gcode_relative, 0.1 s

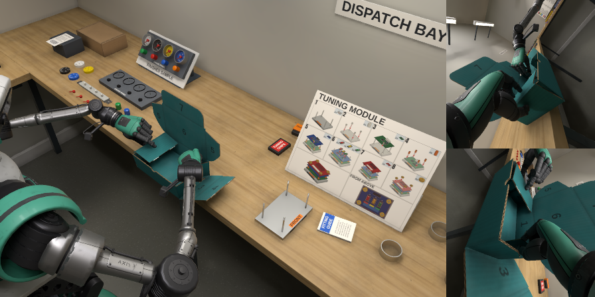R 564 -105 921, 51 1 -86, 28 94 18, 0, tips 15 43 124, 16 54 126, 7 45 63, -10 43 56, -22 42 51. L 524 90 950, 41 -48 -77, 0 85 -53, 20, tips 15 -23 124, 15 -73 125, 6 -44 73, -10 -40 65, -22 -39 59. Base. Camera -51 -802 1886, 54 50 -68, 68 -73 0

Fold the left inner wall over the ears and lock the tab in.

T1 G91 G1 X0.0 Y0.0 Z0.0 A0.0 B0.0 C0.0 S0.6
T2 G91 G1 X0.0 Y-1.3 Z-3.0 A4.0 B0.0 C0.0 S12.3
T2 M100 (thumb) -0.9 4.7 0.8
T2 M100 (index) -0.8 -3.8 1.1
T2 M100 (middle) 0.0 0.1 -1.2
